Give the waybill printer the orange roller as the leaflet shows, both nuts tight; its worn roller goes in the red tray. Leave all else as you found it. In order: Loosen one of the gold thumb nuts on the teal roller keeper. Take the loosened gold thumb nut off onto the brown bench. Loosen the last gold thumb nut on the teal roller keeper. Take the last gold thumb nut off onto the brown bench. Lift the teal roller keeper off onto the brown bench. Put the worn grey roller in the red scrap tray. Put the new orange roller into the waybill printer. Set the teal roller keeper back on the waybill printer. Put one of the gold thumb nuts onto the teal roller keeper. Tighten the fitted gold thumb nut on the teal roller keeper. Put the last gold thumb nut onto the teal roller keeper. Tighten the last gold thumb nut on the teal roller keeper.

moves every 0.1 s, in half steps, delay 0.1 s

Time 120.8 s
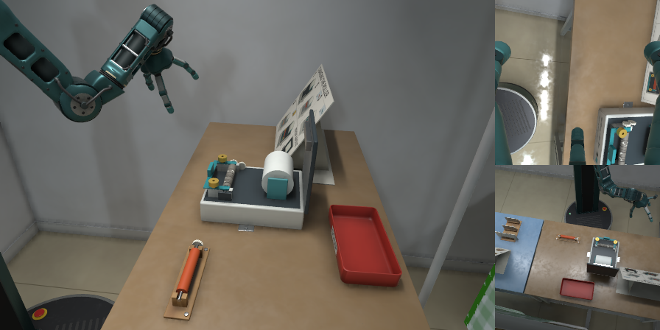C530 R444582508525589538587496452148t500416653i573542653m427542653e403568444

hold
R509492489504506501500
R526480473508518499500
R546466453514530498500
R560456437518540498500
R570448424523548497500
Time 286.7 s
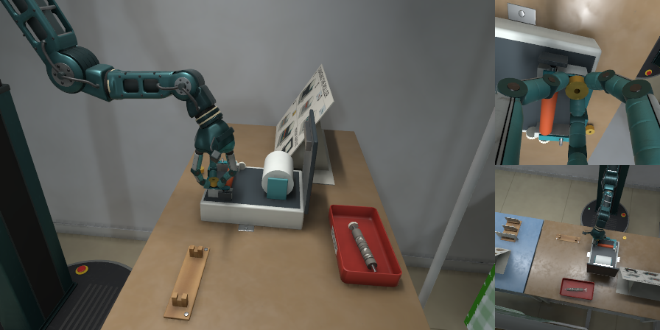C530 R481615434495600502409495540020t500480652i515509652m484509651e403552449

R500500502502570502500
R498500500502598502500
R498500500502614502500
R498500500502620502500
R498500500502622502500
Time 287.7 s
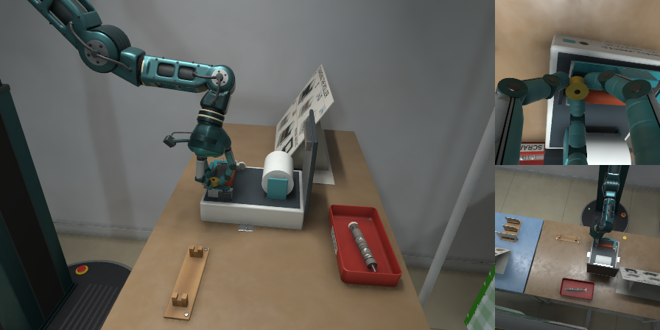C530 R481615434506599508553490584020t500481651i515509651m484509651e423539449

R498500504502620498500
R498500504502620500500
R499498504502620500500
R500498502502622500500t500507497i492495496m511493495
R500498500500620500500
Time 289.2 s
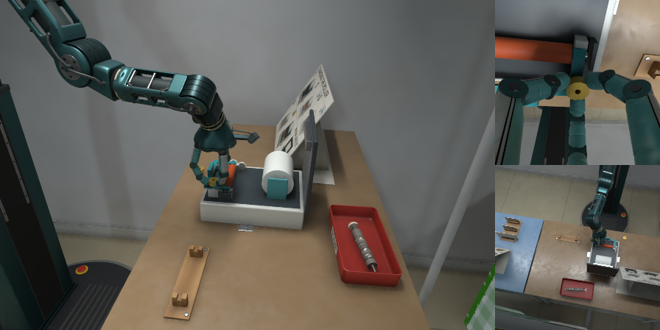C530 R481615434494600495434493425020t500481651i515509652m484509651e409548442

R498498504499590496500
R499498504499560496500
R499498504498528498500
hold
hold
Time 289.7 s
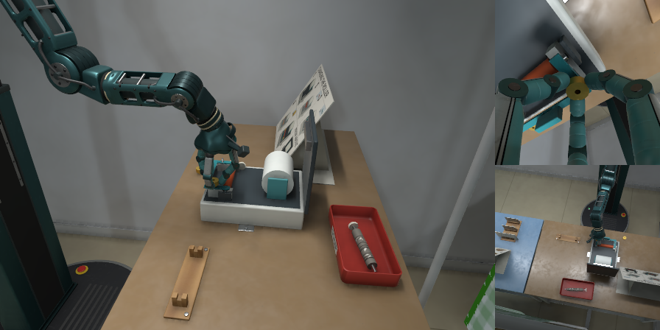C530 R481616434494600499404494472020t500481651i516509651m484509651e404551445

R500500502500500500500
hold
hold
hold
R499498504498494498500t500506498i491495497m508495496
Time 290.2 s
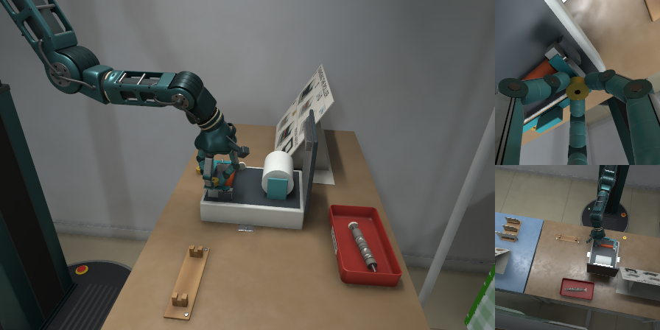C530 R481616434493600500404494473020t500481651i515509651m484509651e404551445

R499498504496486498500t500502499i496498499m504498499
R498496504496464499500t500499500i500500499m499500500
R498496504498438500500t500499500i501500499
R500498502498410500500t500498500i500500499m498501500
R502498500498392500500t500498500i500500499m497502500
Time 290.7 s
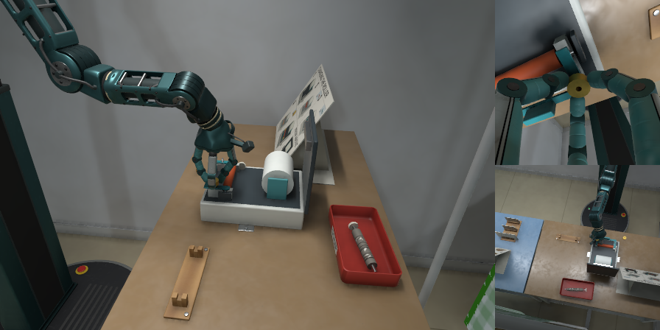C530 R481615435494600497417493444023t500480652i519511652m484509651e405550444

R502498500498382502500t500498500i500500499
R502498500498380502500
R502498500496380501500
R500498500496380499500
R498498500498380500500
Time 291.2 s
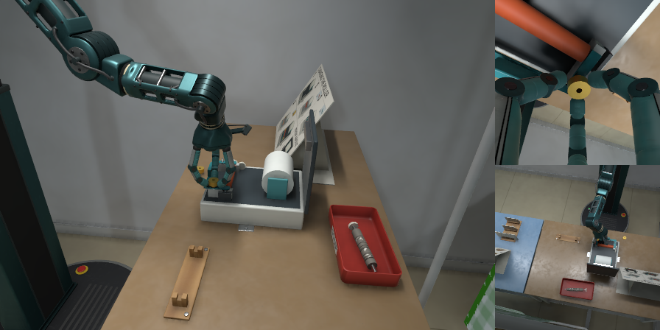C530 R481615435501599490506490401027t500478652i519511651m481511651e418542440

R498498500498382500500t500499500i501500500m499501500
R500498500498382500500t500498500i502501501m498501501
R500500500498382498500
R500500498498380498500t500498501i502501501m498501501
R500500500498380500500
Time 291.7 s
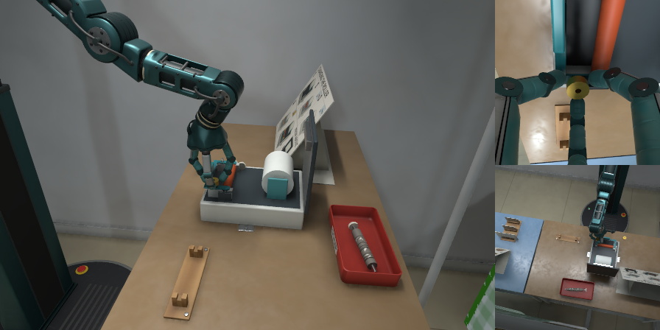C530 R481615434512599496593487466031t500476652i521512652m479512652e430532442

R500498500500382502500
R500498500500382502500
R500500498498380502500
R500502500498380502500
R502500500496380501500
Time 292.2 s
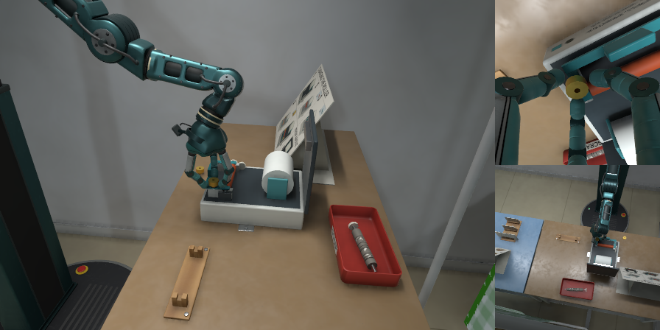C530 R481615434509599507582488556033t500475653i521512652m479512652e429534447

R502500502496380501500
R500500502496382501500
R500500502496382499500
R500500500496382498500
R500500500496380498500
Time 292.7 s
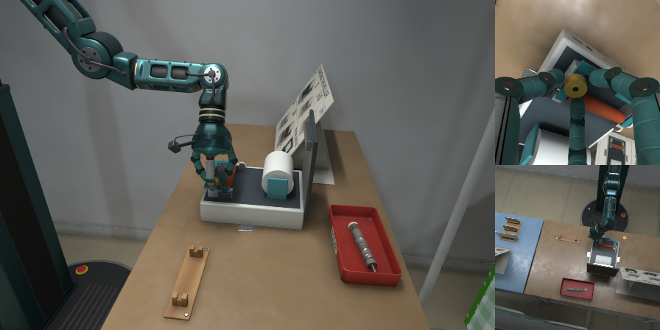C530 R481615435499600509492491599033t500475653i521512652m479512652e417544451

R500502500496380498500
R500502500498384498500
R500502500500402498500
R500502500500426498500
R498502500500458498500
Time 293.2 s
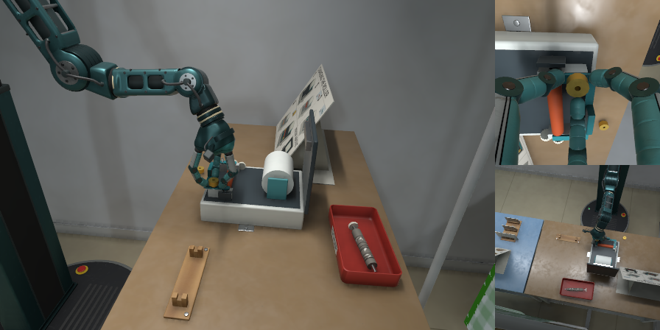C530 R481615435494600503414493551033t500475653i521512652m479512652e405551450

R500500498
hold
hold
Rt500503500i498499500m502499500
Rt500505500i496498500m504498500
Rt500505500
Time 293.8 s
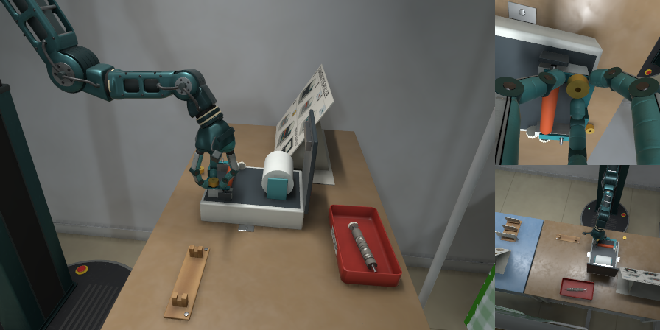C530 R481615434495600503408494540031t500476653i521512652m479512652e403552449

Rt500505500i496498500m504498500
Rt500504500i496498500m504498500
Rt500503499i497498499m503498499
Rt500506497i493496497m506497497
Rt500509495i490494494m509495494
R498500502500504500500t500507496i492495495m506496496
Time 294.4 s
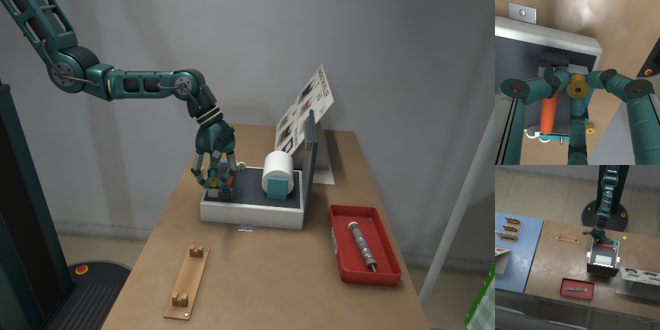C530 R481615434495600503409494540021t500481653i517510652m485509652e403552449

R498500502500526500500t500506497i493496496m505497497
R498500502500554502500
R498500502500584502500t500507497i492495496m506496497
R498500502502608502500t500509497i491494496m507496497
R498500500502620502500t500510496i490494495m508495496
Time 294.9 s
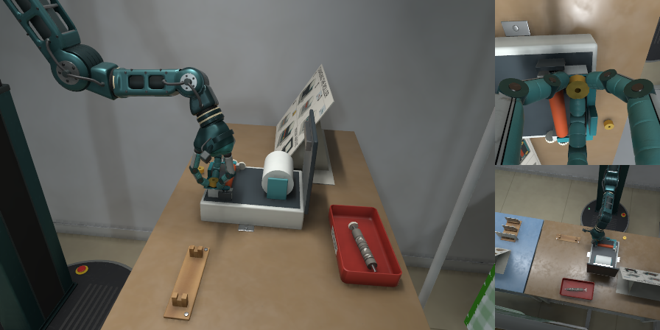C530 R481615434495600505427493568020t500481652i516509651m485509651e406551450

R498500502502622502500i490494495
R496500501502622502500i490494495
R496498501504622501500t500509496
R496498503504624501500
R498500504504622501500
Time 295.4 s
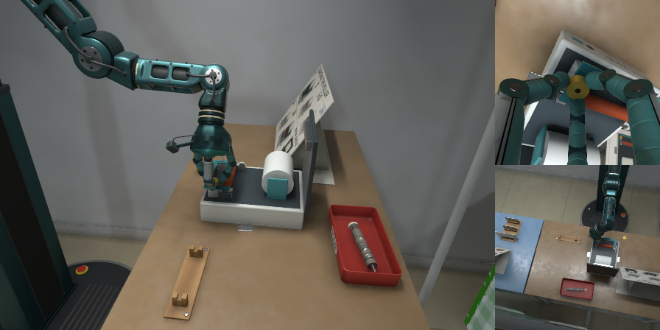C530 R481615434503600509523491597020t500481652i516509651m485509651e419543450

R498498504504622501500
R498498504504622499500
R497498506502622500500
R499498506502622500500
R499498504502620500500
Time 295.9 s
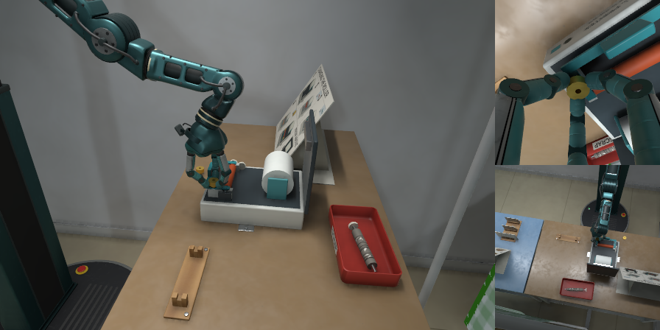C530 R481615434512599502596488526020t500481652i516509651m484509651e430533446

R499498504502620500500
R501498504502620500500m510494495
R501498504502620500500
R502498502504620501500
R502498502504622501500
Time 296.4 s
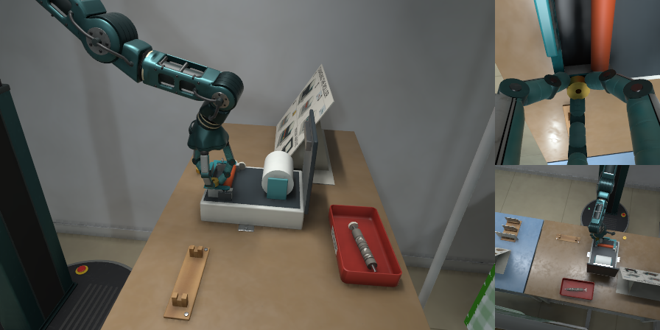C530 R481615434508599491569488429020t500482652i516509651m484509652e428534441

R502498500504620501500
R502498500504620499500
R500498500504622499500
R500498500504620499500
R500500500502620498500
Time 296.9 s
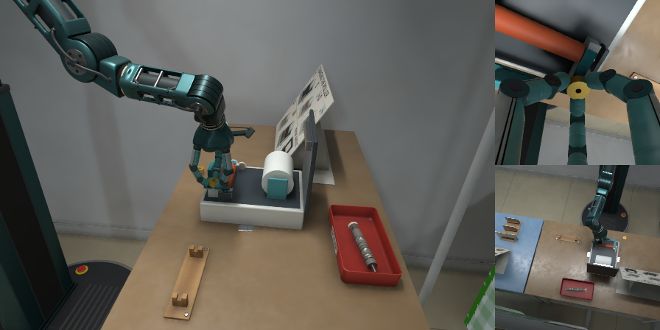C530 R481615434496600493460492409020t500482652i516509652m484509651e413546441

R500500500501616496500
R498498500499600496500
R498498500500576498500
R500498500500542500500
R500498502500516500500
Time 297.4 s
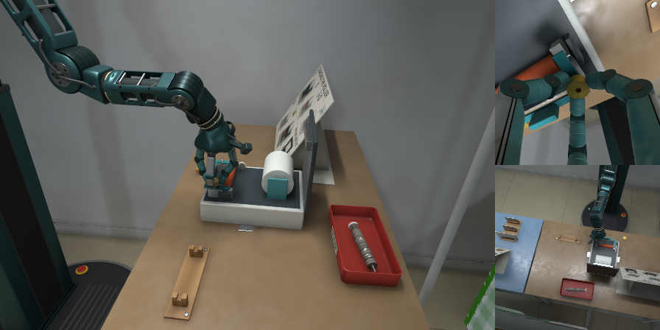C530 R481615434494600498406494465020t500481652i516509652m485509651e404551445

Rt500505498i493496497m505497498
hold
Rt500504498i495497497m504497498
R500500500498496500500t500502499i498499499m502499499
R498500500500488500500t500499500i500500499m500500499
